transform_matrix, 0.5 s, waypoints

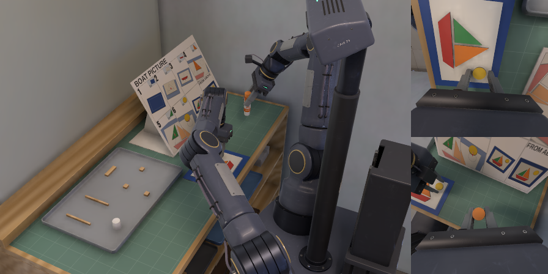R 385 -493 130, 46 20 -86, 47 -88 5, 23. L 418 -296 19, 0 1 -100, 100 0 0, 39. Base. Camera -156 877 1053, 37 -71 -60, -89 -45 -1
right matrix: 0.750 0.473 0.464 0.385 0.431 -0.880 0.201 -0.493 0.503 0.049 -0.863 0.130; gripper: 0.023
left matrix: -0.005 1.000 -0.002 0.418 1.000 0.005 0.006 -0.296 0.006 -0.002 -1.000 0.019; gripper: 0.039
base: 0.000 0.000 0.000

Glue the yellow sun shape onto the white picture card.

right matrix: 0.749 0.473 0.464 0.385 0.431 -0.880 0.201 -0.493 0.503 0.049 -0.863 0.130; gripper: 0.000
left matrix: -0.004 1.000 -0.001 0.402 1.000 0.004 0.004 -0.296 0.004 -0.001 -1.000 0.028
